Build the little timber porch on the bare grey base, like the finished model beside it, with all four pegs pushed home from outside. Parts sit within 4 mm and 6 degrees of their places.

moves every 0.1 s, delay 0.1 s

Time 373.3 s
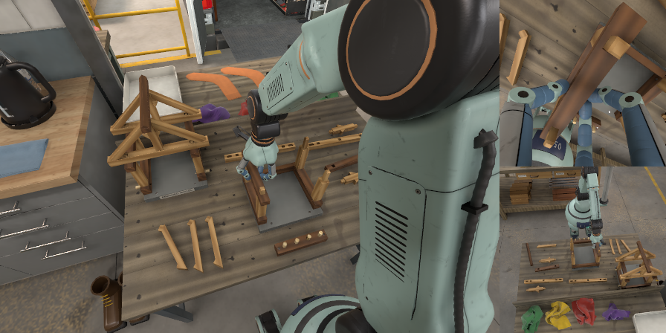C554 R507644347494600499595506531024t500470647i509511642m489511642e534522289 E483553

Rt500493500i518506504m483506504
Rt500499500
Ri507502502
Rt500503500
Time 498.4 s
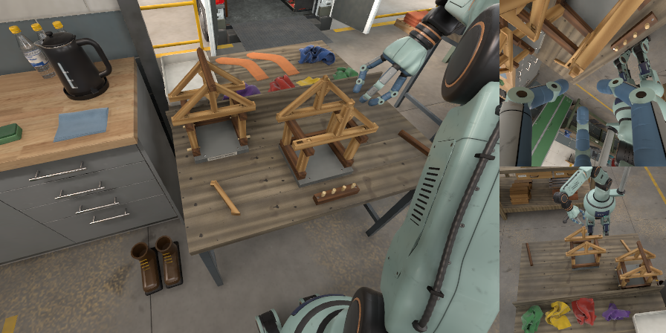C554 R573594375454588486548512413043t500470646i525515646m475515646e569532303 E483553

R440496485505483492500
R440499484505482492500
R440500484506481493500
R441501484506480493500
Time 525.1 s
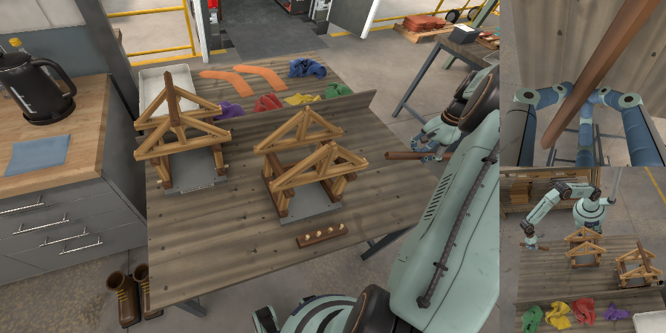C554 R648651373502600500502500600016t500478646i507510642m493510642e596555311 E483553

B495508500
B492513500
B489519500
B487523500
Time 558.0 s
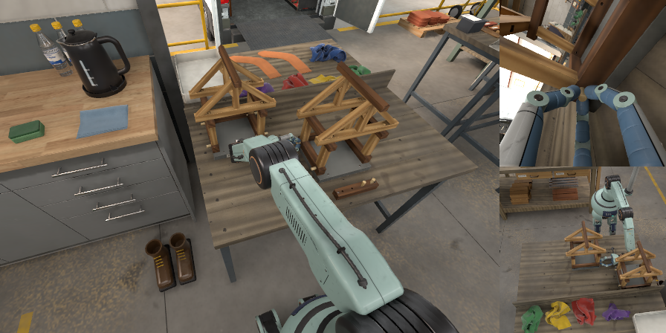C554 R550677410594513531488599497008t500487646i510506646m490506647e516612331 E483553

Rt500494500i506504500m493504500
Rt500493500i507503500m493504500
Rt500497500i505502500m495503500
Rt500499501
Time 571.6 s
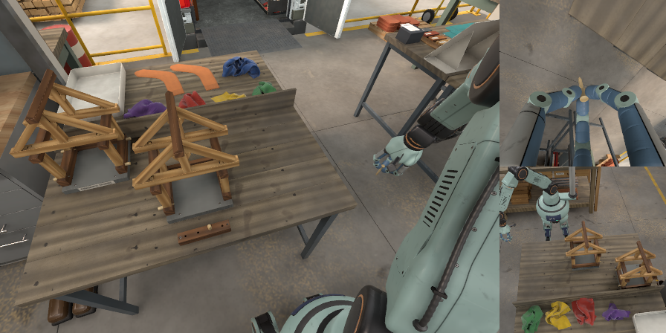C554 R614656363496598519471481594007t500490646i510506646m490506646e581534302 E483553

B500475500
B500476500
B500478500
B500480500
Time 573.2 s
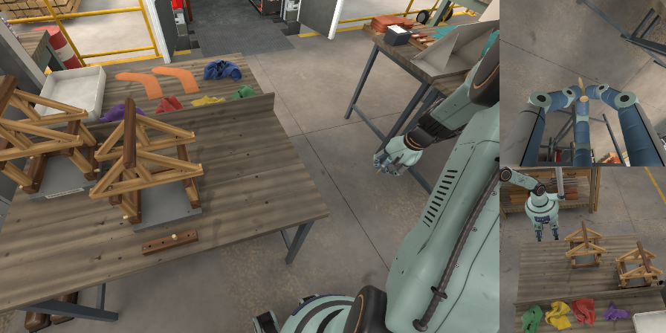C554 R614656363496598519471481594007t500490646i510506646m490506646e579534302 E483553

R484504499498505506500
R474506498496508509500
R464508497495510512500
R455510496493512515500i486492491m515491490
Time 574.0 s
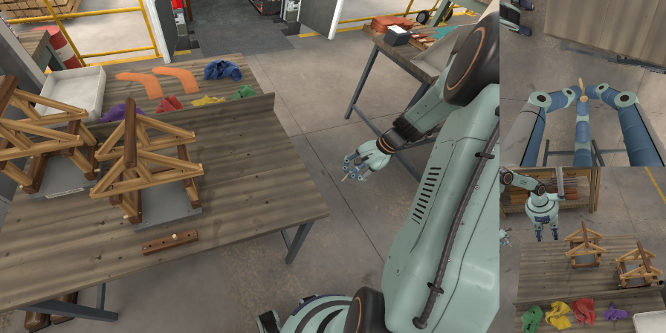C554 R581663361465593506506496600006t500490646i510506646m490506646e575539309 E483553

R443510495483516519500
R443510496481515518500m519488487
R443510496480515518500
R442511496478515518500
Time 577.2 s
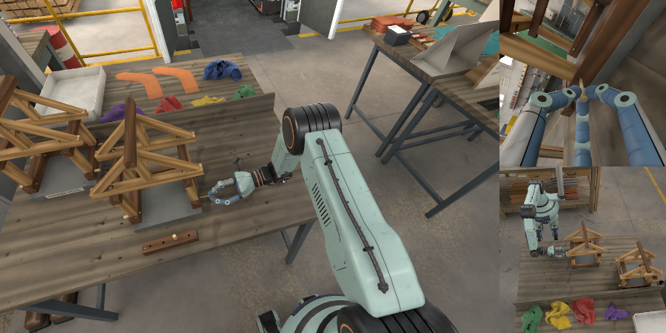C554 R469677349406515470514599506007t500490647i510506646m490506646e534588335 E483553

R495500499499499499500
R491500498
R489500497500499500500
R489500496
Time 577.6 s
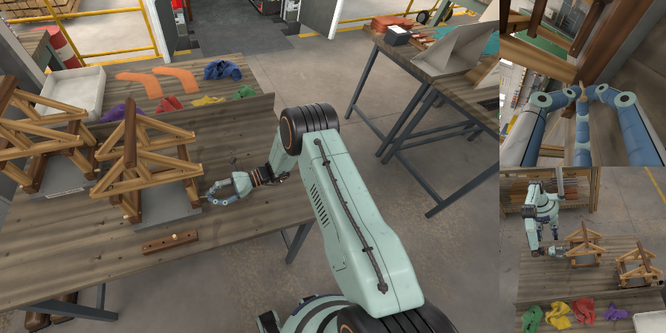C554 R465677348406515469514599505007t500490647i510506646m490506646e531588335 E483553

R490501497
R491500497
R492500498
R494500498
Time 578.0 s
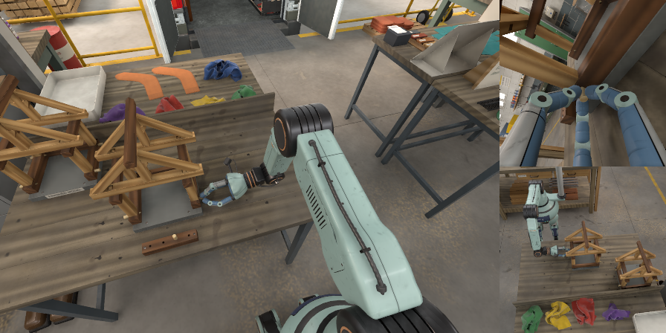C554 R461677347406515469514599505007t500490647i510506646m490506646e528588334 E483553

hold
R499500500t499512493i485492491m517491490
Rt499514492i483491489m519490488
Rt499515491i482490488m521489486
Rt499515491
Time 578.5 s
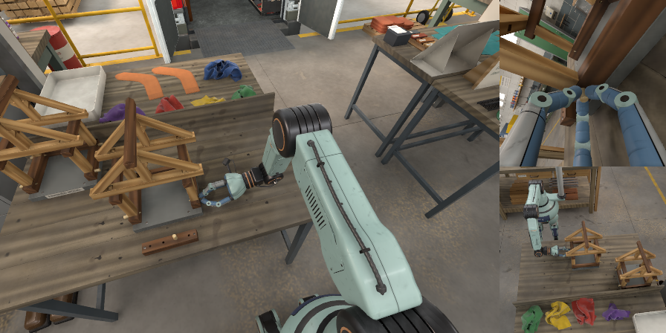C554 R461677347406515469514599505007t500490646i510507646m490506646e528588334 E483553

Rt499515492
Rt499511494i486492491m516491490
Rt500504498i495497497m506497497
Rt500499500i501501500m499500500
Rt500497500i503502500m497502500
Rt500495500i504502500m496502500
Rt500490500i507504500m494504500
Rt500492500i505502501
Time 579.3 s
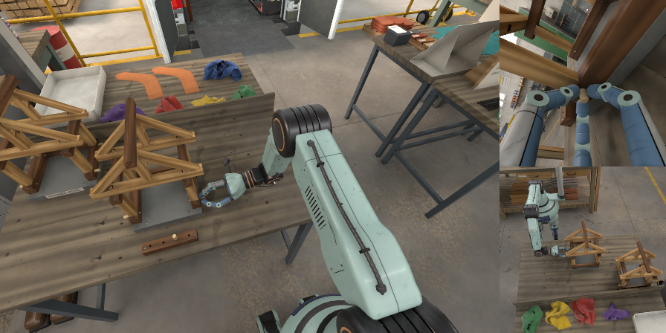C554 R461677346406515469514599505017t500484646i514509646m485508646e528588334 E483553

Rt500495500i503501501m497502500
R502500500
R508499502
R515497505
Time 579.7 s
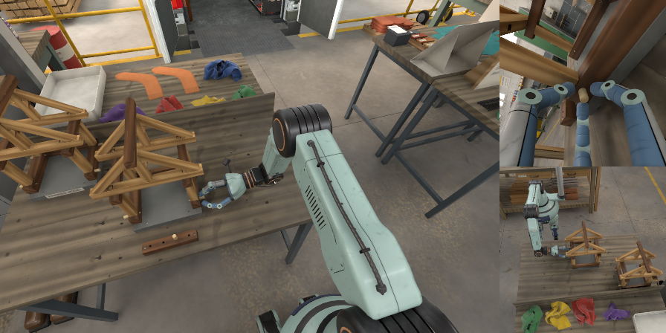C554 R462677347406515469514599505025t500479646i518510647m483510647e529587334 E483553

R521496506t500501500
R522496503
R519496494499499499500
R516496484498498499500
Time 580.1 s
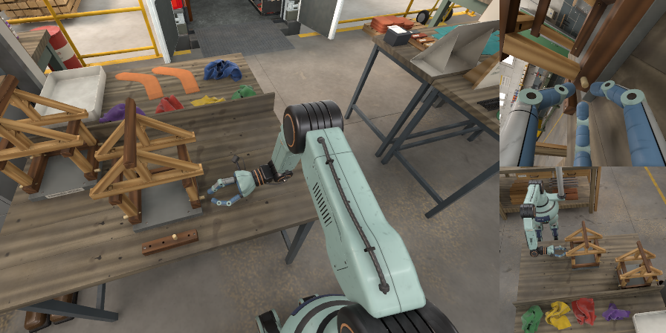C554 R471675347406516469515599505024t500480646i517510647m483510647e535585335 E483553

R512498475497495496500
R508500467494492493500
R506500456492488489500
R506500448491485486500
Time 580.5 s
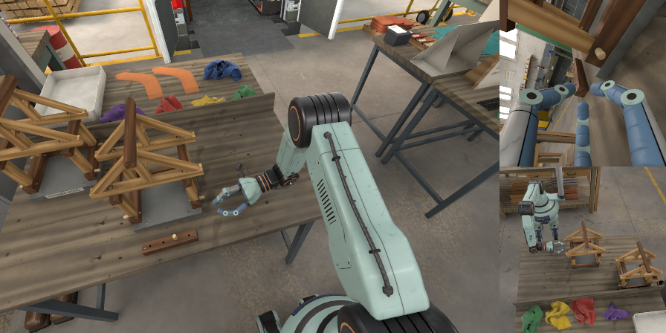C554 R476675332412522457525597499024t500480646i517510647m483510647e535579333 E483553

R506500443490484482500
R506501440491483478500
R505500441493482475500
R504499443495482473500
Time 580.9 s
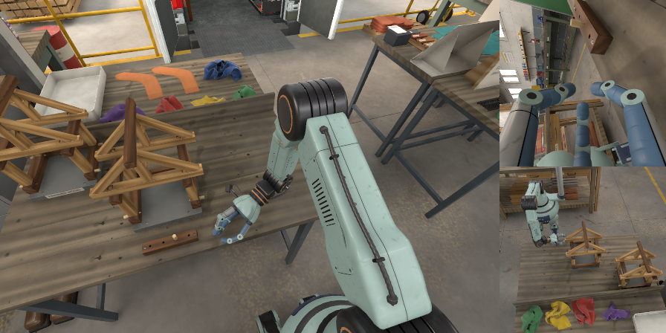C554 R479676306435539434554584496024t500480646i517510647m483510647e526567327 E483553

R502498448499483471500
R499498455503484469500
R496496464507486469500
R493494472511488471500
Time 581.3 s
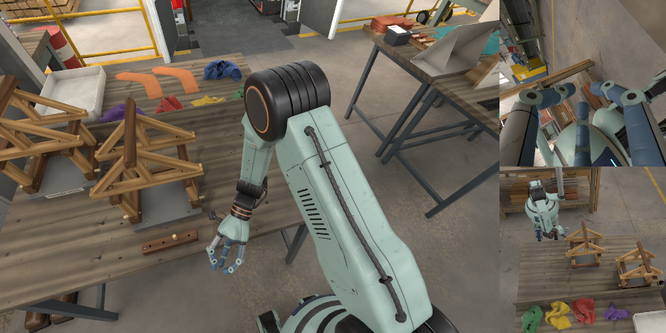C554 R480676287469559425582557511024t500480646i517510647m483510647e515557318 E483553

R491493480514491475500
R488492487516493478500
R485490494517495481500
R480488500519496484500
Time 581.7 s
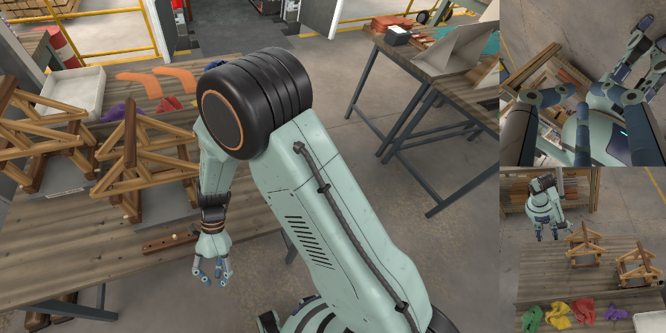C554 R476672280507581442594515532024t500480646i517510647m483510647e501543297 E483553

R474487508520498488500
R469486517521499491500
R464486527522499494500
R459485534523500496500
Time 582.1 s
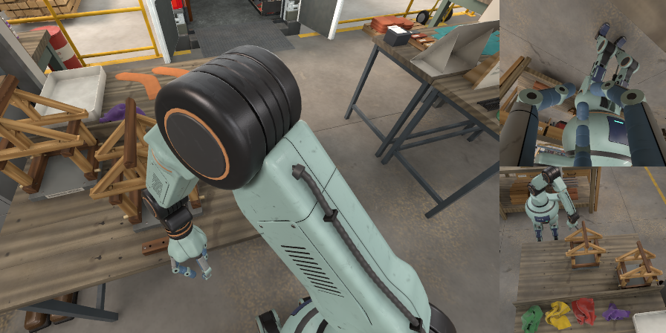C554 R462667288521593471593490535024t500480646i517510647m483510647e496538285 E483553

R458486536521501499500
R459488537519501502500
R466493533515500503500
R472498527512500503500
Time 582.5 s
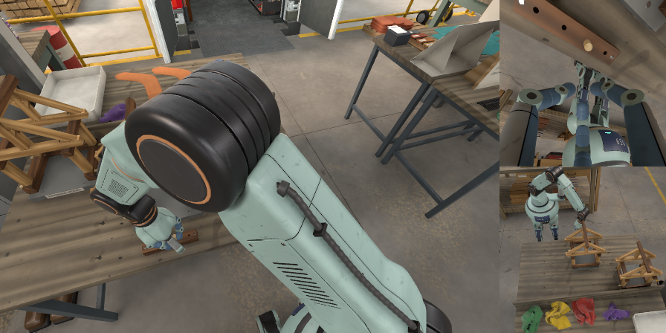C554 R445661304519598497594482530024t500480646i517510647m483510647e491541282 E483553

R482504518509501503500
R490507511506500502500
R496505505
hold
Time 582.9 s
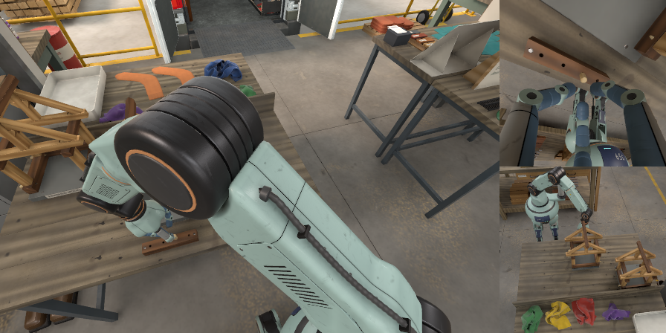C554 R439663310517598506594482528024t500480646i517510647m483510647e489543282 E483553

hold
hold
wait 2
R502506501t500499500i501500500m499500500
R504512501
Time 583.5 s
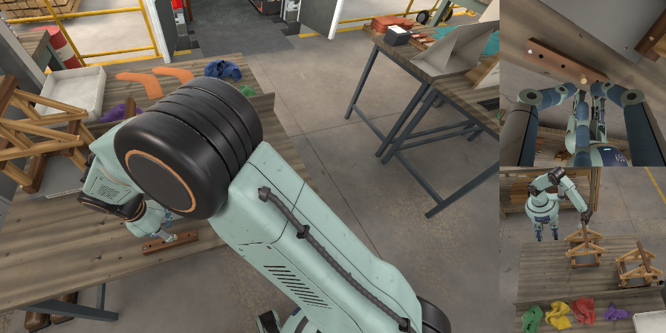C554 R439663310517598506594482528024t500480646i517510647m483510647e489543282 E483553

R504516501500501501500
R504517501t500499500
R504516501
R503514501
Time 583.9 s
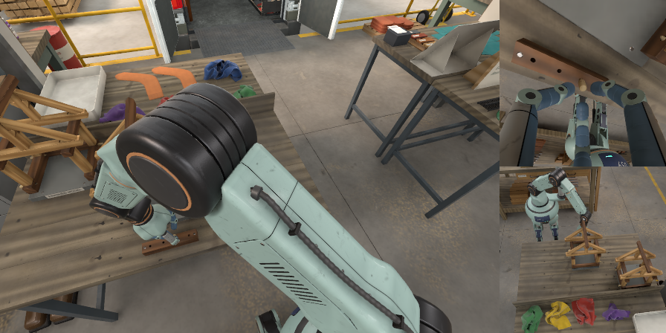C554 R441671310516599506595483527026t500479646i518510647m482510647e487547284 E483553

R502512501
R502511501
R501507500
hold
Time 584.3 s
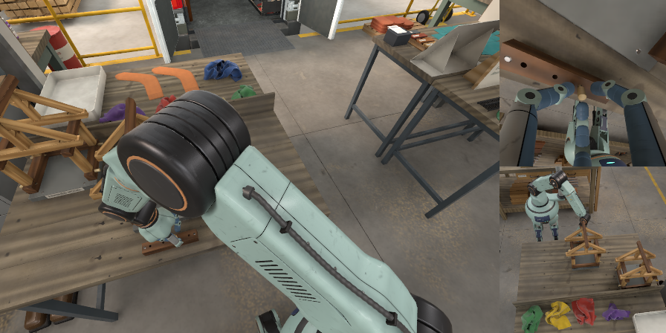C554 R442676311516599506595483527026t500479646i518510647m482510647e486549285 E483553

hold
Rt500504500i495498500m504498500
hold
Rt500504500i495498500m504498500
Rt500504500i495497500m505498500
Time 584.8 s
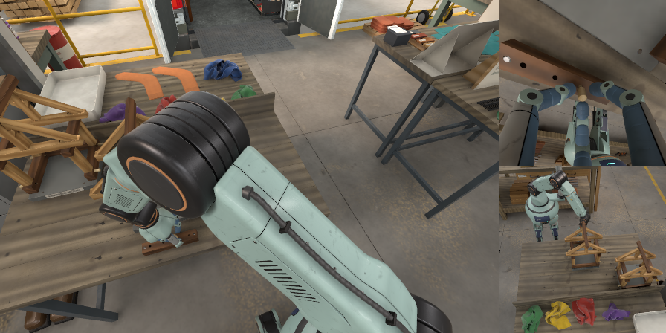C554 R442676311516599506595483527019t500482646i515509647m485509647e486549285 E483553

Rt500504500i495497500m505498500
Rt500504500i495497500m505497500
Rt500504500i495497500m505497500
Rt500501500i498499499m502499499
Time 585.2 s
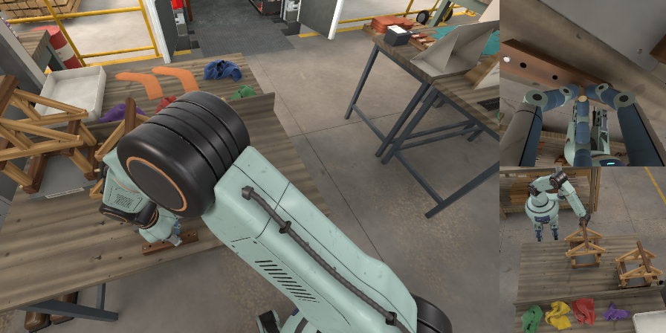C554 R442676311516599506595483527010t500486647i510506647m489507647e486549285 E483553

Rt500506497i491494494m509495494
Rt500512493i484490488m516490489
R500499500t500516491i480488485m520488486
R500492500i481489487m519489487
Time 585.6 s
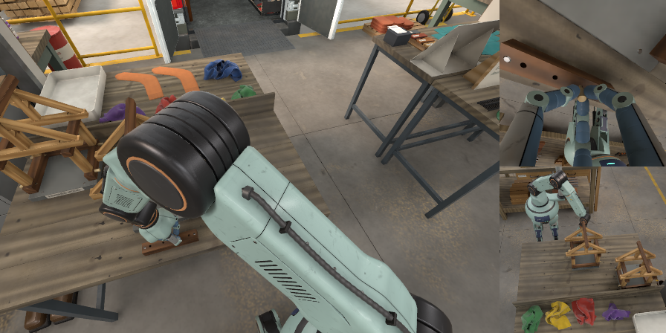C554 R442676311516599506595483527006t500487646i508505646m490506646e486549285 E483553

R500485500t500510495i487493492m513492492
R500480500
R501479500i488493492
R502485497499500499500
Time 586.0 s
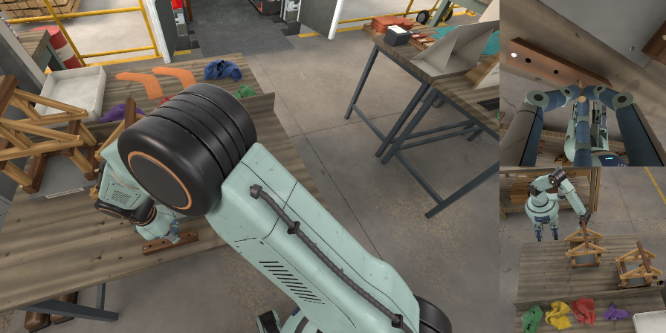C554 R442669311516599506595483527006t500487646i508505646m491506646e489544284 E483553

R504492494498500499500
R514499491496501499500
R526503489494502499500
R539505490491502499500
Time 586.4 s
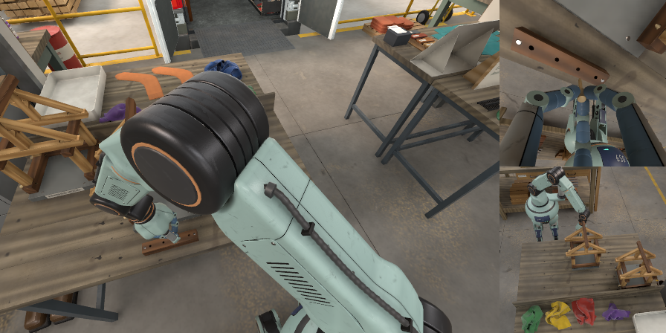C554 R447666307517599502595483527006t500487646i508505646m491506646e492541284 E483553

R548506492489503499500
R557508494485504500500t500511494i487492492m513490491
R559508497483504502500t500513493i485491490m515489490
R556508501482504505500t500514492i483490489m517488488
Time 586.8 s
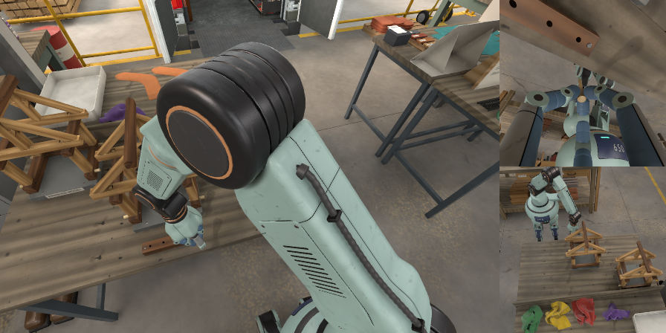C554 R469669304516597482596488526006t500487646i508505646m491506646e503537291 E483553

R552508504481504508500t500515491i482490488m518488487
R546507509481504511500
R538506515482504513500
R529505524484505517500
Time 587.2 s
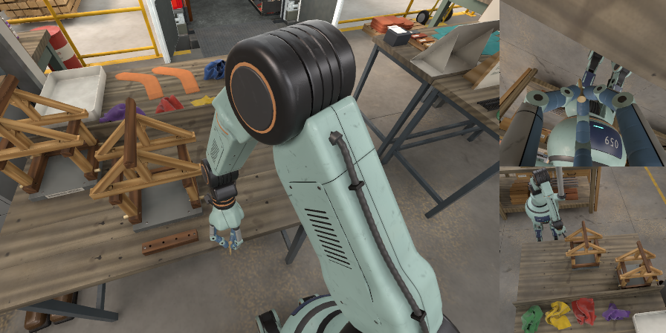C554 R491672306501589455598509520006t500488646i508505646m491506646e516540305 E483553

R522504534485506521500
R516502546487506526500
R511500555490507529500
R509499559495508530500
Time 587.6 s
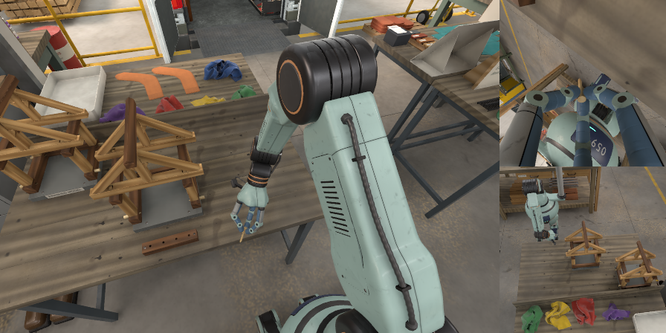C554 R499673322467572439589545506006t500488645i508505646m491506646e533554322 E483553

R508497560498509529500t500515492i483489488m517487487
R505497561501509527500
R500498560504510526500
R490500558507511526500
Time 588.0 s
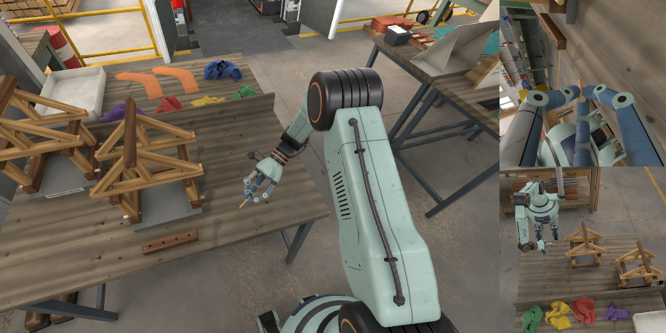C554 R501671349433549444562578495006t500487646i508504646m491506646e546573333 E483553

R481503554509511525500
R472505548510511523500
R468506541510511520500
R468506531509510516500
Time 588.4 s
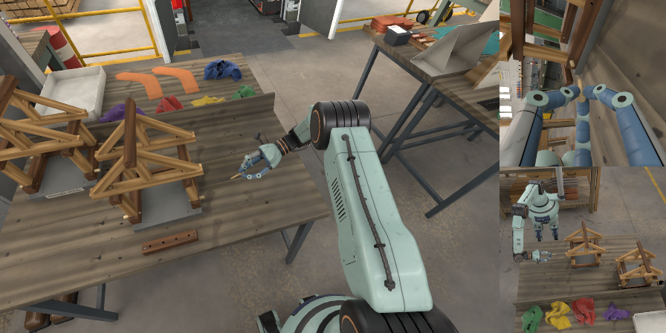C554 R492671373412527461529596500006t500487646i508504646m491506646e547594337 E483553

R470506520507508511500
R468507513
R466509508501502501500i483490489m516487488
R462510505
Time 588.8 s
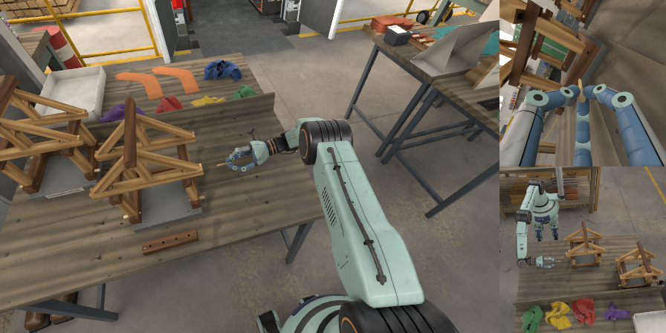C554 R479673382406517471516598506006t500487646i508504646m491506646e542604337 E483553

R461510504
R467507502
R476504500
R488501499
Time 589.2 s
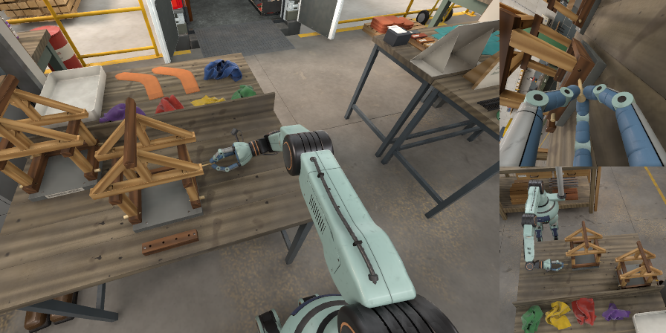C554 R464677383406517471516598506006t500487646i508504646m491505646e534610336 E483553

hold
R500500500
hold
hold
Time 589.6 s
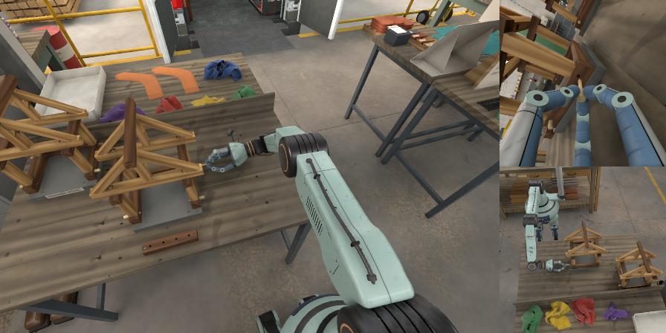C554 R462677383406517472516598506006t500487646i508504646m491505646e534610336 E483553

R498502499499500503500
R497503499498500505500
R496504499498500505500
R496503499499500505500
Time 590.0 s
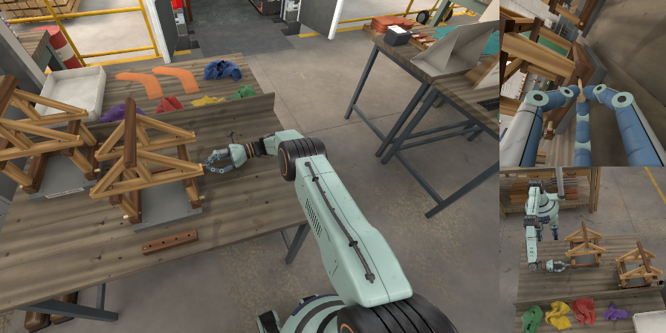C554 R461678383405512471511599504006t500487646i508504646m491505646e534615335 E483553

R496502498499500504500
R496500499t500516491m516486488
R496500499
R496500499
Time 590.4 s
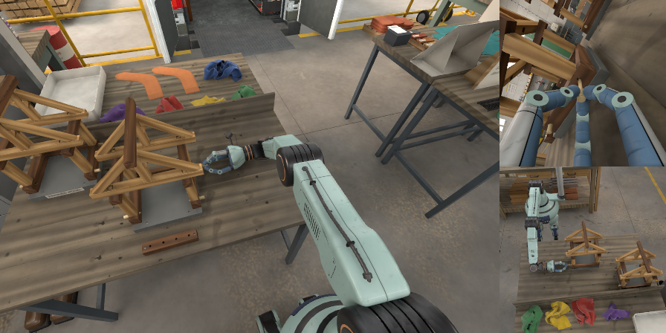C554 R459678382405508471507600503006t500487646i508504646m491505646e533618335 E483553

R496500499
R497500499
R498500499
hold
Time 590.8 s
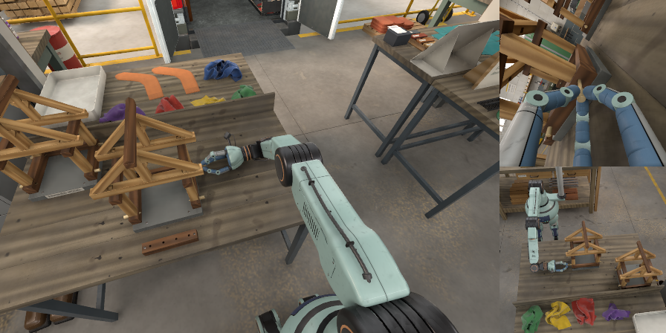C554 R458678382405508471507600503006t500487646i508504646m491505646e532618335 E483553

hold
hold
R496500499500500499500
R492500497
R491500496500500499500
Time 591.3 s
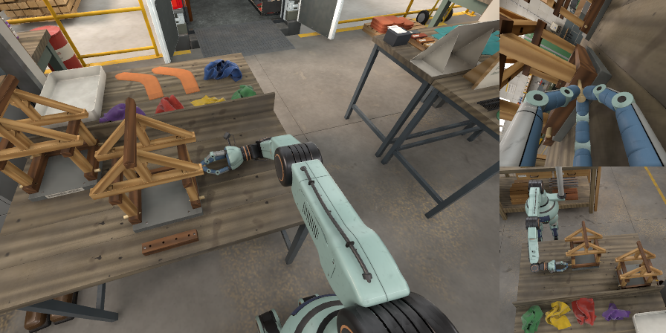C554 R456678382405509471508600503006t500487646i508504646m491505646e531617335 E483553

R490500497
R490500497
R490501497i484490490m516486488
R492500498
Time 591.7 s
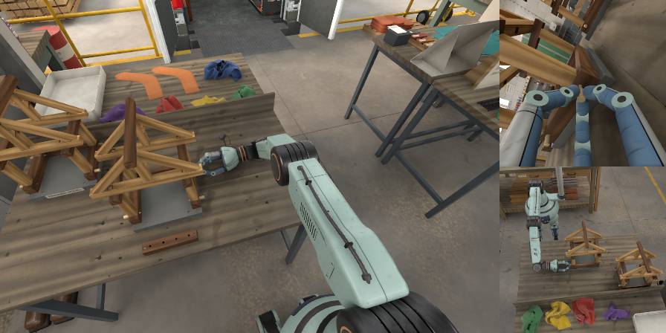C554 R452678380405509471509600503006t500487646i508504646m491505646e528616334 E483553

R494500498
hold
R499501499
hold
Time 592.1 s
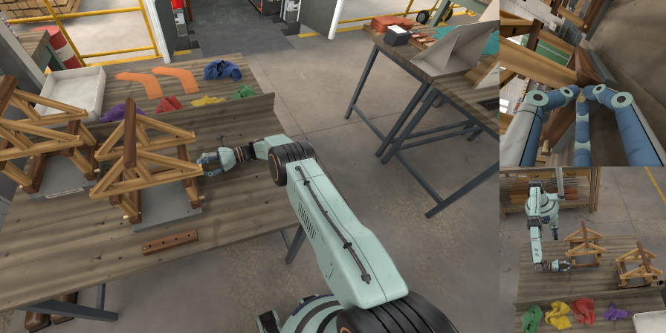C554 R451678380405509472509600503006t500487646i508504646m490505646e528616334 E483553

hold
Rt500509496i492495496m508493495
Rt500501500i499500500m501500500
Rt500498500i502501500m498501500
Rt500496500i503502500m496502500
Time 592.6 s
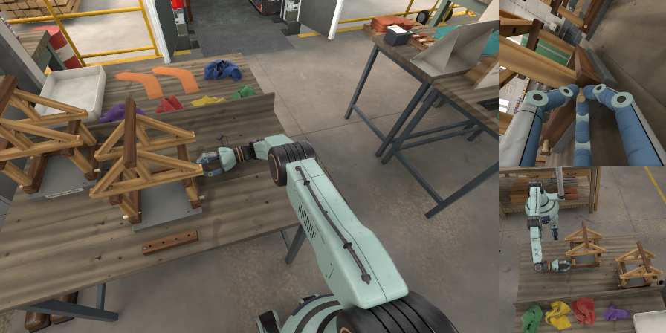C554 R451678380405509472509600503009t500485646i509505647m490506646e528616334 E483553

Rt500489500i512507500m490506500
Rt500479499i520512499m483510500
Rt500478499i516510500
Rm491506500
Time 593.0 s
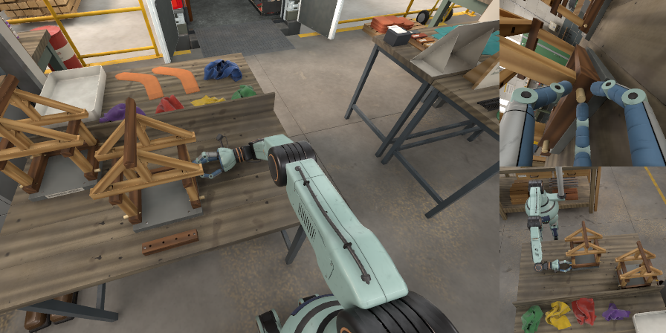C554 R450678380405509471509600503043t500467646i525514646m476514646e528616334 E483553

Rt500492500
hold
Rt500499501
Rt500501501
Rt500502501
Rt500503501
R499500500t500504501
Rt500504501
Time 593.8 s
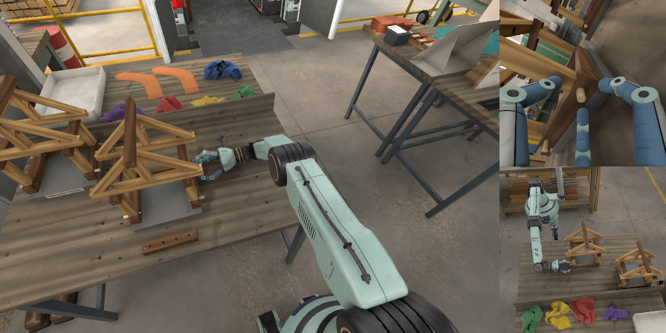C554 R451678380405509471508600503052t500463647i528516646m473516646e528616334 E483553

Rt500504501
hold
Rt500503500
hold
R503500501
R511499503
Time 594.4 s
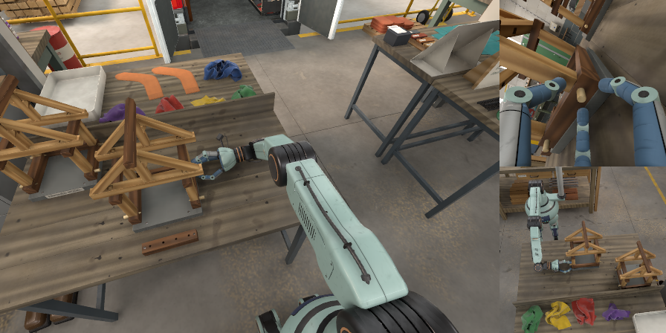C554 R451678380405509471508600503049t500467647i528516646m473516646e528616334 E483553

R517498505t500501499
R517497505
R516494505
R516490505
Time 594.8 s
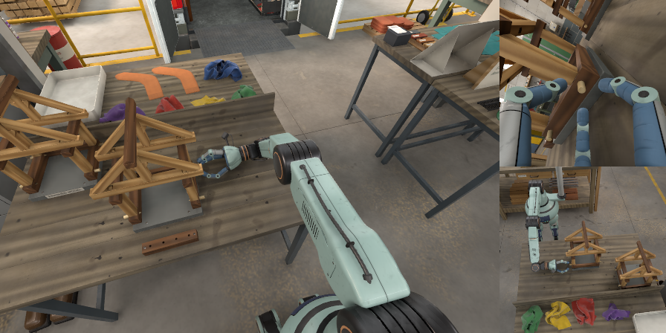C554 R457677382405509472509600503048t500468646i528516646m473516646e532614335 E483553

R520490506
R526493507
R528496508
R524498507500500500500
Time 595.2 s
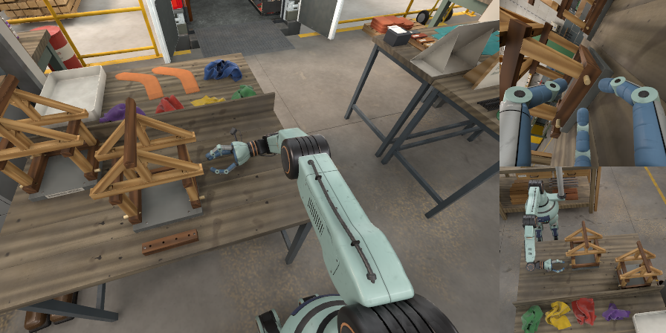C554 R468673385405509472509600503048t500468646i528516646m473516646e538612337 E483553

R516499505
R507499502
hold
hold
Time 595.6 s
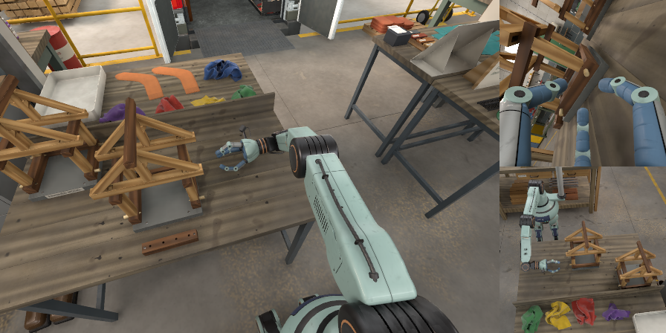C554 R473673386405509472509600503048t500468646i528516646m473516646e541612337 E483553

hold
hold
hold
hold
